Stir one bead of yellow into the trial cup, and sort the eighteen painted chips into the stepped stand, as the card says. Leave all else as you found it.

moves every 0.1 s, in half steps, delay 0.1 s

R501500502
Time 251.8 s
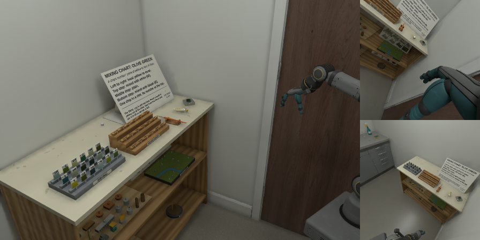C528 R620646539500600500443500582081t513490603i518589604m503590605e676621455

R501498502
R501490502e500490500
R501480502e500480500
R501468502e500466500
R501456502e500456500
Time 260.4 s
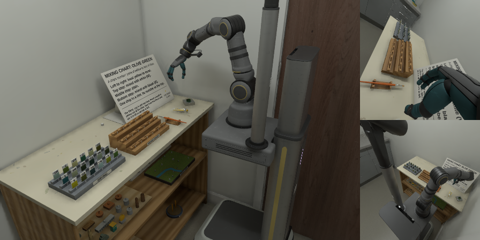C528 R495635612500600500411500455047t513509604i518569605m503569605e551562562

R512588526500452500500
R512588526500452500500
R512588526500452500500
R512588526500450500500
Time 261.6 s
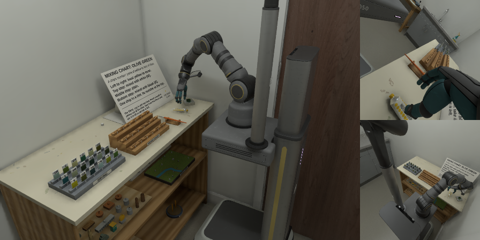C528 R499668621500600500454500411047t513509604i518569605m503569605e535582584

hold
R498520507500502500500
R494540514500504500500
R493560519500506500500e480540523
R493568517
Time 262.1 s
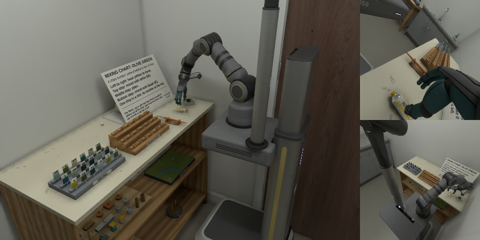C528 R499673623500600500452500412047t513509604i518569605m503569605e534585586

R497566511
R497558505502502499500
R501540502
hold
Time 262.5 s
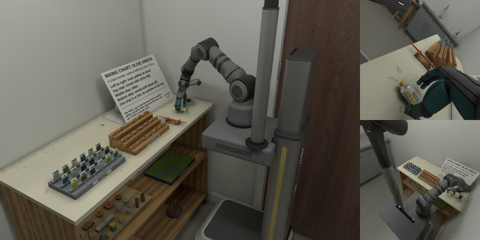C528 R498683624500600500451500413047t513509604i518569605m503569605e531591589

hold
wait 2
Rt500504500i500497500m500497500
Rt500506500i500495500m500495500
Ri500495500
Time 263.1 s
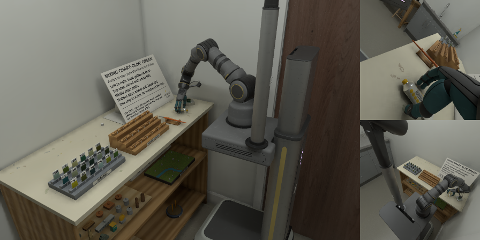C528 R498684624500600500451500413044t513511604i518568605m503568605e531591589

Rt500505500i500495500m500495500
Rt500504500i500495500m500495500
Rt500504500i500495500m500495500
Rt500504500i500495500m500495500
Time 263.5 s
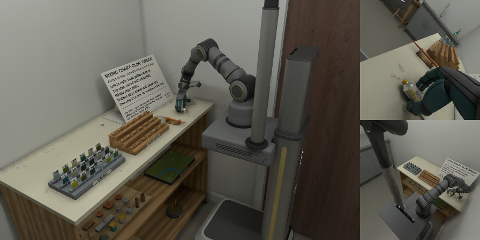C528 R498683624500600500451500413032t513517604i518562605m504562605e531591589

Rt500504500i500495500m500495500
Rt500504500i500495500m500495500
Rt499500500i500499500m500499500
Rt501511497i500494498m500497498
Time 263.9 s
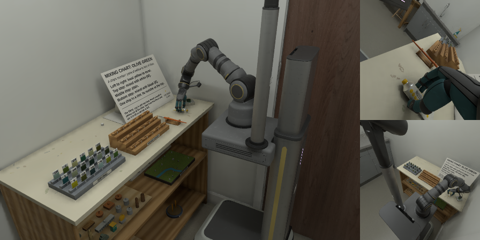C528 R498683624500600500451500413026t513519605i518557606m503557606e531591589

Rt502522493i499487496m500494497
Rt503530489i499482493m500491496
Rt503528490
Ri500481493m500491497
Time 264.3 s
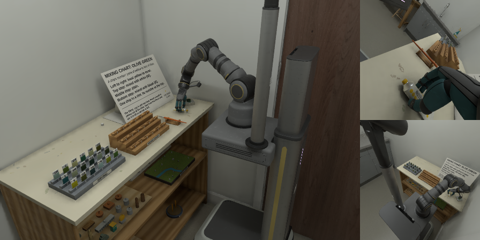C528 R498683624500600500451500413022t513522604i517556605m503556604e531591589

hold
Rt503527489
Rt503528489m501492498
hold
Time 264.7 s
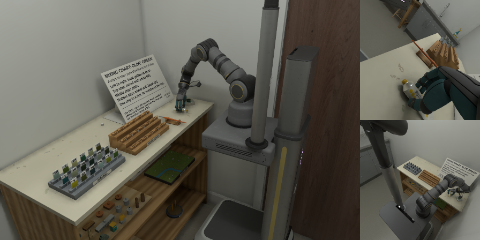C528 R498683624500600500451500413021t513522604i519556605m503556604e531591589

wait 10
Rt503531487i498479492m500491497
Rt504532486i498478491
Rm500490497
hold
hold
hold
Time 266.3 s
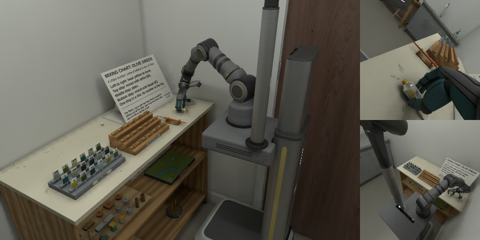C528 R498683624500600500451500413021t513522604i517556605m503555605e531591589

hold
hold
hold
hold
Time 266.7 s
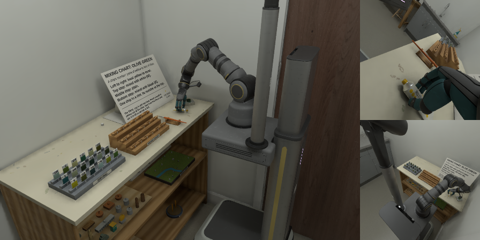C528 R498683624500600500451500413021t513522604i517556605m503555605e531591589

hold
hold
hold
hold
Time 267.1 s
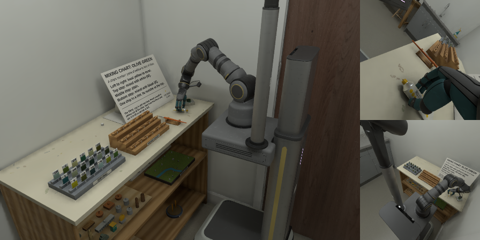C528 R498683624500600500451500413021t513522604i517556605m503555605e531591589

hold
hold
hold
Ri500477491
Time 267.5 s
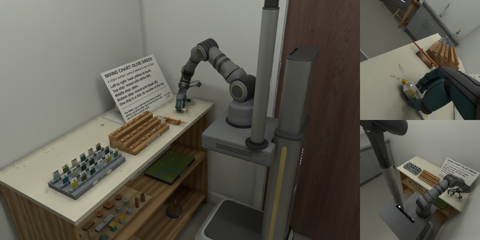C528 R498683624500600500451500413021t513522604i517556605m503555605e531591589

Rt503533485
hold
Ri492480491
Rt506534484m500489495
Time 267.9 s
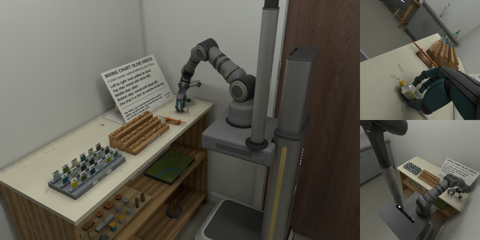C528 R498683624500600500451500413020t510522604i527552604m504556605e531591589

hold
Rt510533485m500488495
hold
hold
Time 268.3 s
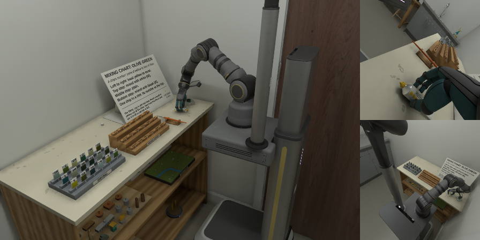C528 R498683624500600500451500413020t509522604i522554605m504557605e531591589

hold
Rt511533484i494479490
hold
Rt506518494i494487495m500494498
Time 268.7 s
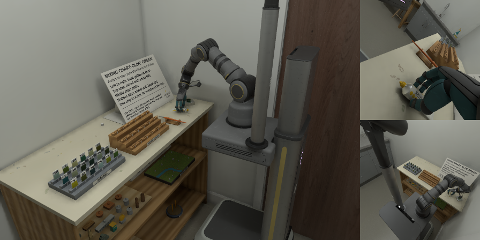C528 R498683624500600500451500413020t511522604i526552604m504556605e531591589

Rt498501500i495499500m499500500
Rt498500499i497502500m499501500
Rt499500499i499503500m500503500
Rt500500499i499503500m500503500
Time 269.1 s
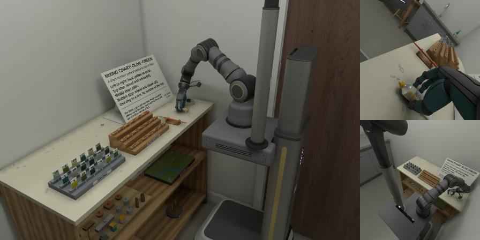C528 R498683624500600500451500413024t510519604i524554605m504557605e531591589

Rt500499500i500503500m500504500
Rt501492501i499509501m500509501
Rt503491501i498508501m500510501
Rt503494500i496506500m500505500
